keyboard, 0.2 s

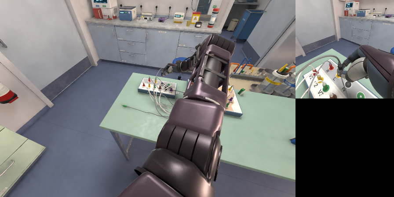R 102 433 620, -69 72 -9, -18 -5 98, 0, tips 13 30 104, 14 48 106, 6 37 53, -8 36 47, -18 35 42. Base. Head -56 48. Camera 1413, 0 74 67, 100 0 0

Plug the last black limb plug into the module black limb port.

> d5 f19 w12 k2 e3 j2 x1
